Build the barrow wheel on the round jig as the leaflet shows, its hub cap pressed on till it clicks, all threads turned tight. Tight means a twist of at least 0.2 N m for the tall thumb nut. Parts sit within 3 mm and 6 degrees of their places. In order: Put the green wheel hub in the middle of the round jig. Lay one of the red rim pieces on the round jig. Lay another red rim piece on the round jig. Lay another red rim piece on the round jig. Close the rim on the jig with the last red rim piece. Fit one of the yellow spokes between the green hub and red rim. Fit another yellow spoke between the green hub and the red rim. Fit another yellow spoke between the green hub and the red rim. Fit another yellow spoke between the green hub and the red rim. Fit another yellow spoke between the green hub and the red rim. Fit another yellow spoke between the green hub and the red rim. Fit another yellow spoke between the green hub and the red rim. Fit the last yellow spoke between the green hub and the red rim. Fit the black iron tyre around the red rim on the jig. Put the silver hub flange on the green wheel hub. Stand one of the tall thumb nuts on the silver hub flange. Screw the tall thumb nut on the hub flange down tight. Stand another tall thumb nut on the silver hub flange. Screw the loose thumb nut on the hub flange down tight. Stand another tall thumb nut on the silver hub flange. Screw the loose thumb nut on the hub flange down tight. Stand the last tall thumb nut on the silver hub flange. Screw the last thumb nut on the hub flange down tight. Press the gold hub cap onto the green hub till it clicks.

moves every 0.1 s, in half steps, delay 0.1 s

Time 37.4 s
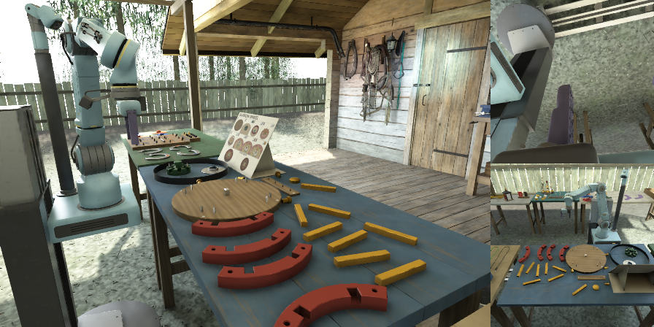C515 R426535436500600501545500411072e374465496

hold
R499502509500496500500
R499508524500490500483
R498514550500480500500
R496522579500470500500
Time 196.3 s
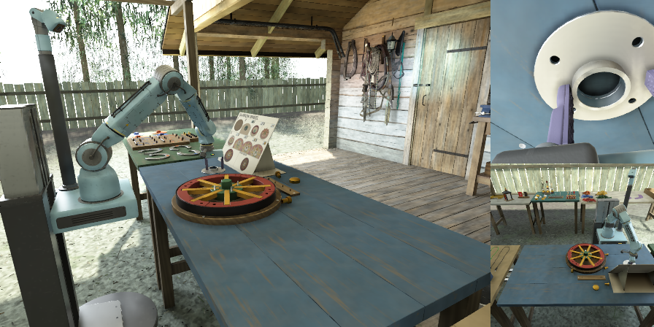C515 R450605608499600500599501513065e423496557

R500500500500500500460
R500500500500500500460
R500500500500500500460
R500500500500500500490
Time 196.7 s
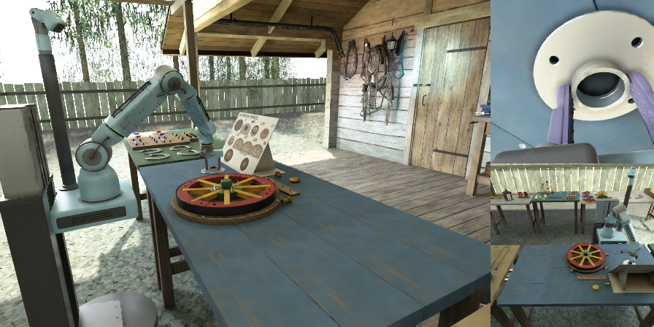C515 R450605608499600500599501513050e423496557

R500500500500500500490
R500496500500500500490
R500484500
R501466497
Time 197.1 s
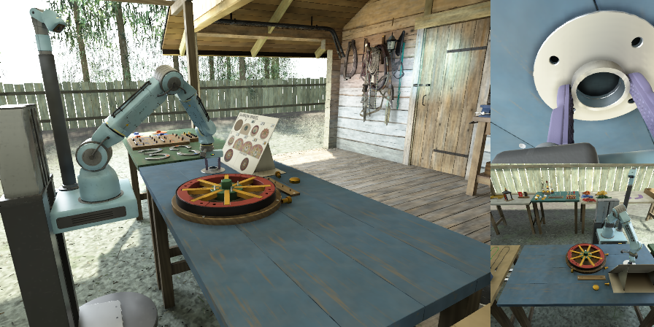C515 R450604608499600500599501513050e423496556

R502442489
R505428474502504499500
R512438444502508499500
R519458417500512500500
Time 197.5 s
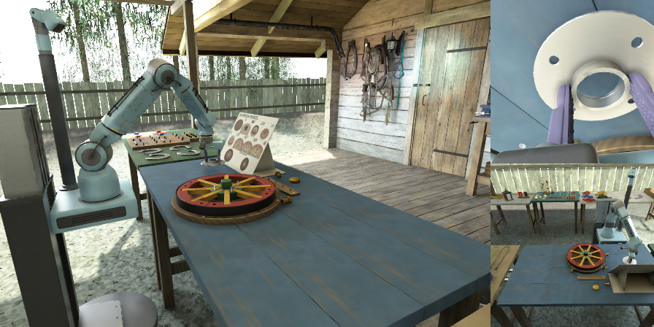C515 R451591602499600501599501511050e417488549

R524472401499514498500
R524478396499514498500
R525480394500514500500
R525480394500514500500e484484436
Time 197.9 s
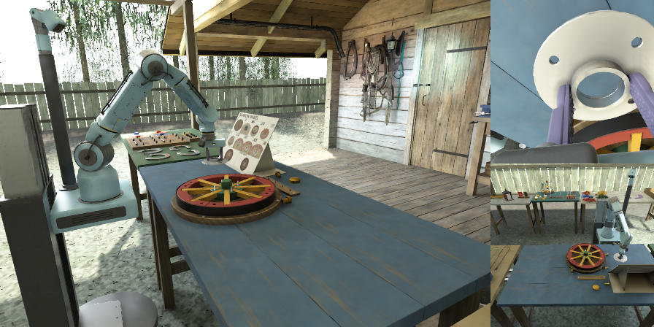C515 R457586579499600501600501500050e413482535

R525478394500514500500
R524480390500514500500
R523480394499514498500
R524478392499516498500
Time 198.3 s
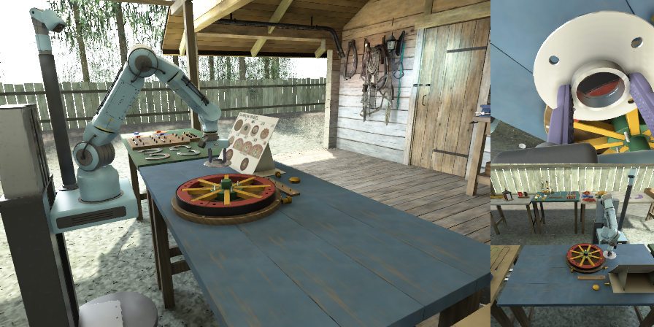C515 R462583558499600501600501490050e410480525

R526478391500516500500
R525480394500514500500
R523480394499514498500
R525480394499514498500
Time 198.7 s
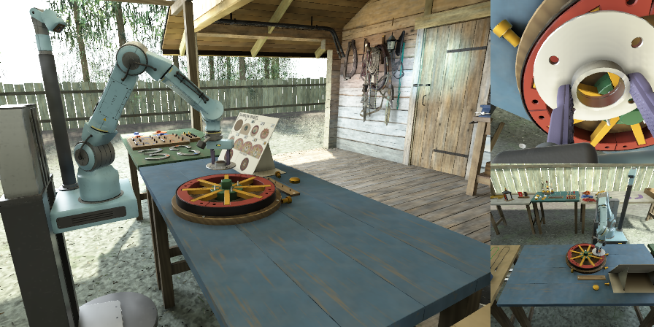C515 R468578531500600501597500477050e405479512

R525484398498514501500
R521492406500514500500
R514508432499510498500
R509524458
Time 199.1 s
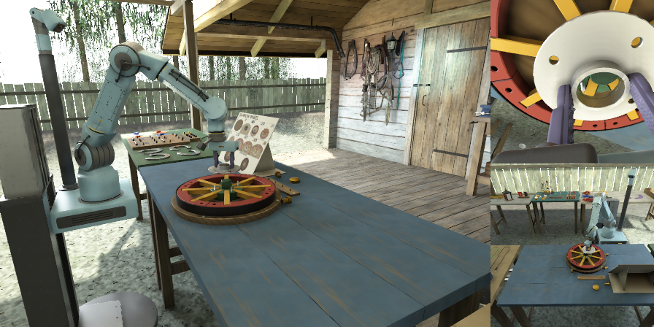C515 R473577513500600501595501468050e405480506

R506528483
R500522496500500500500
hold
R501500502
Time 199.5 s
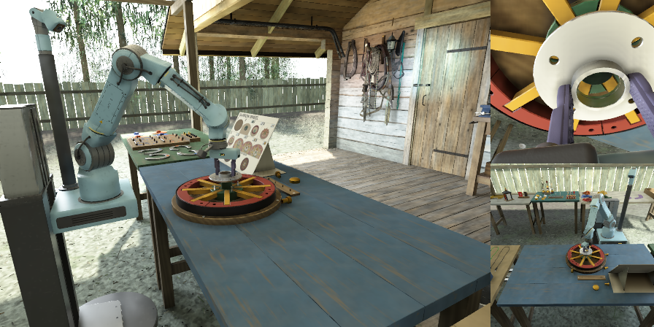C515 R474582510499600501595501468050e408483503

hold
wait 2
R501500502499500498500
R501504502
R502508499
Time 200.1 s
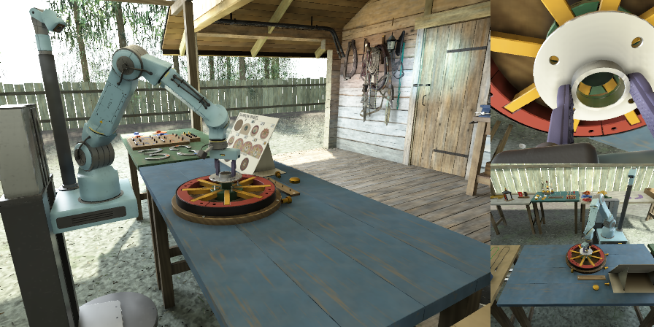C515 R474583510500600500595500468050e408483503

R502508499
R502508499
R500508500
R500510500
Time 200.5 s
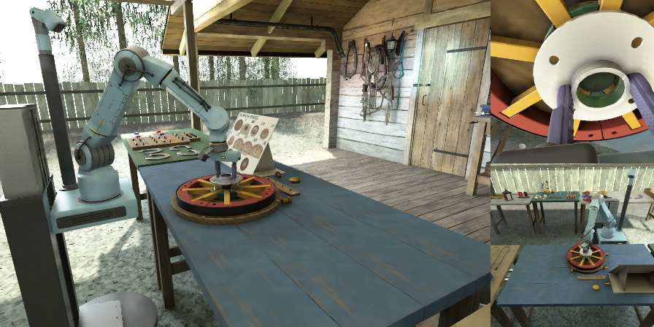C515 R474585510500600500595500468050e409484503

R500510500e506508493
R500508500e503506492
R498508501
R498508501
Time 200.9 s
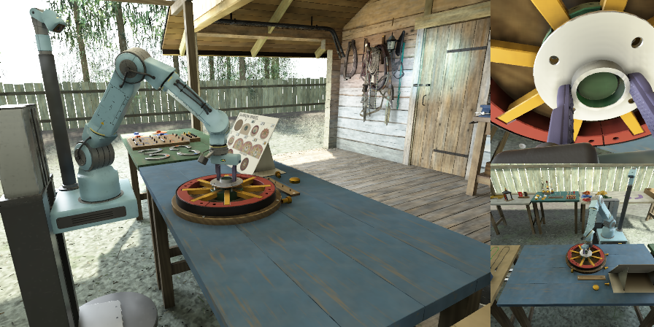C515 R474587510500600500595500468050e411485502

R500508500
R502508499
R500508500
R500508500
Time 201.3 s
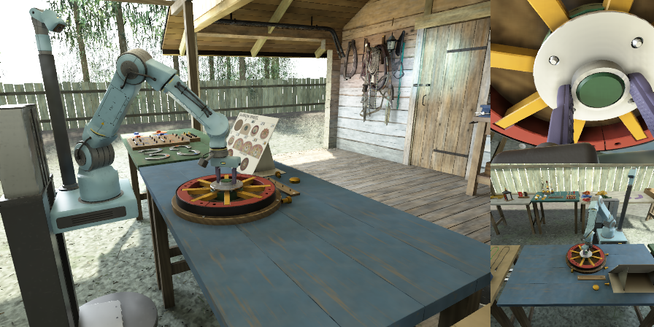C515 R474590510500600500595500468050e412487501

R500508500
R500508500
R500506500
hold
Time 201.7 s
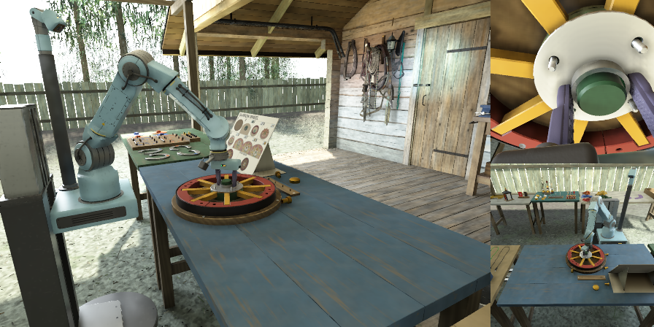C515 R474592510500600500595500468050e413487501

hold
R500498500
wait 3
R500500500500500500510
hold
hold
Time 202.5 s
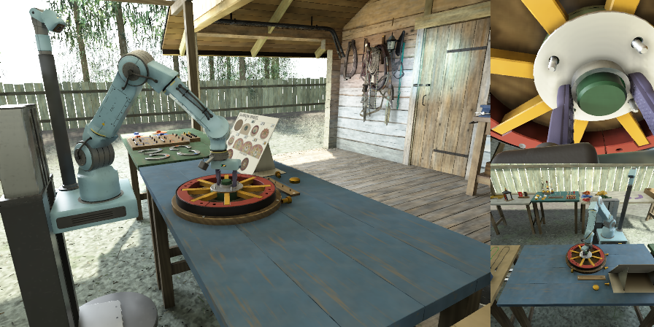C515 R474592510500600501595500468059e413487501

hold
R500496500
R496486501
R495466504498498501500
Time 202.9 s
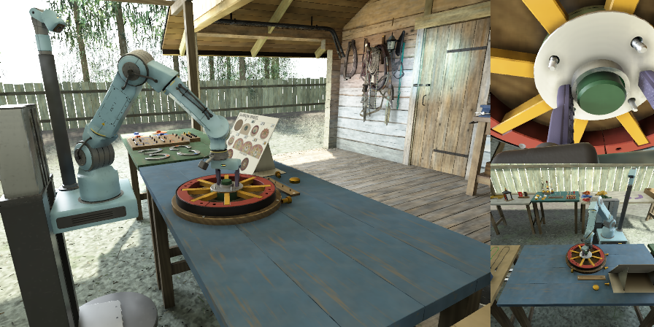C515 R474591510500600500595500468060e412487501

R498440507498494501500
R506432521498486501464
R511452545496470501500
R519480572492454501500
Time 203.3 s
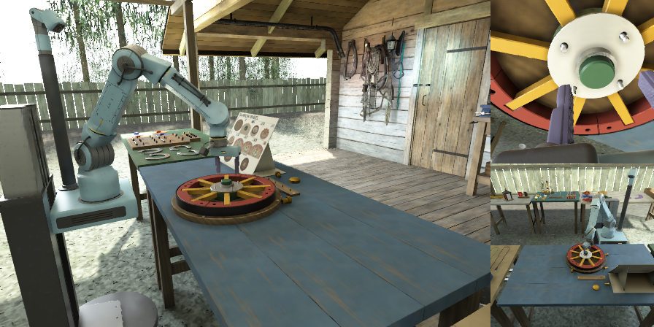C515 R475579515500600498598500480053e408482505

R527504591487440501500
R528518599487434501500
R531522606489430498500
R531520606490430495500
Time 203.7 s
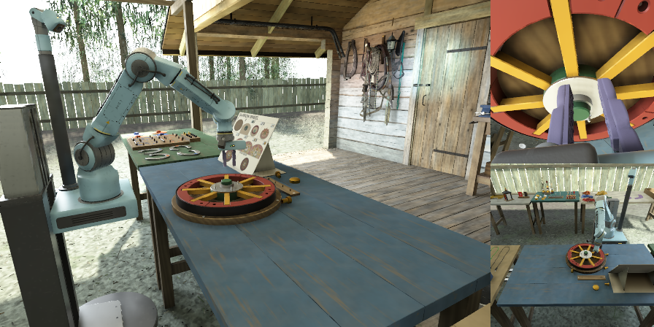C515 R480581533502600491598500522024e413484513

R530520604490432495500
R529522598490436495500
R524528583493446494500
R518528557495462493500
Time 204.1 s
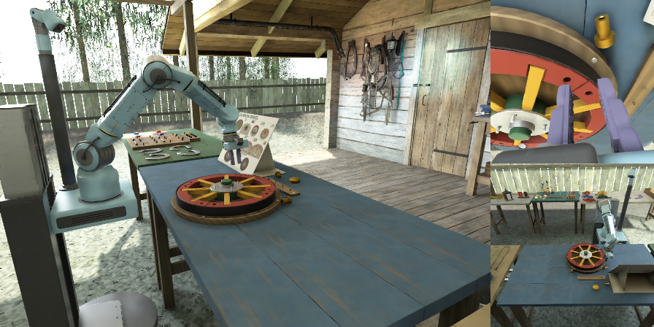C515 R487586557513598486572500569024e423491526

R510524531499480496500
R502518512499492498500
R500508500
hold
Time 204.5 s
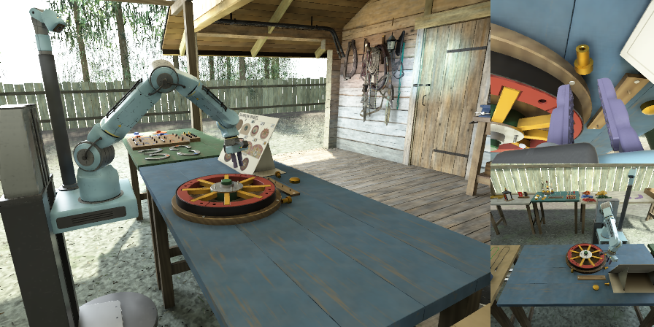C515 R488590562516598486565500576024e426493528

hold
R502510499501504502500e509510495
R504524500501508502500e516518498
R509538501500512500500e521524505
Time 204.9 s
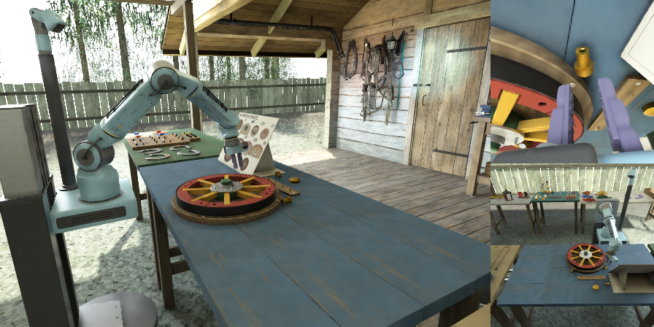C515 R488593562515598486567500574024e428496528

R508544503500514500500e523526510
R507544502
R506540500500502500500
R503532497500502500500
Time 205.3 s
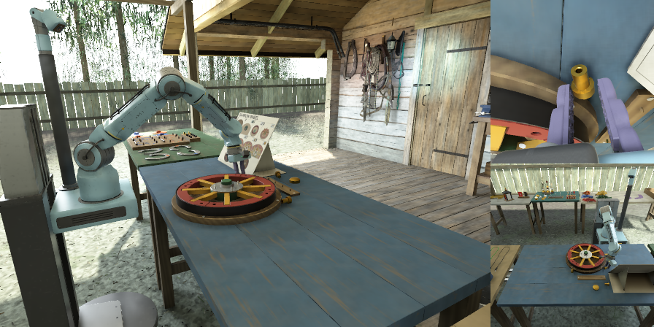C515 R490602562514598485572501570024e432501530

R502522499502500499476
R500510500
R500502500500500500500
hold
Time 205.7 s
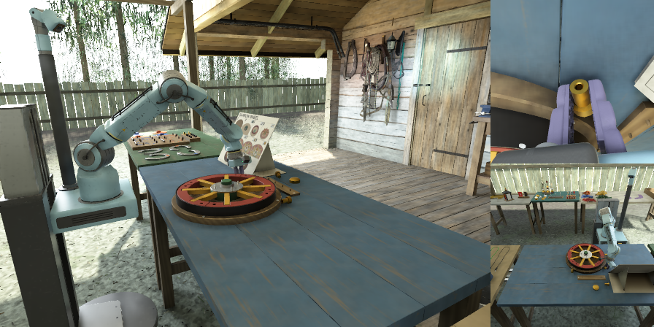C515 R490605562514598486572500570016e434503530

R500500500
hold
R500496500
R500484500
R499468503500502500500
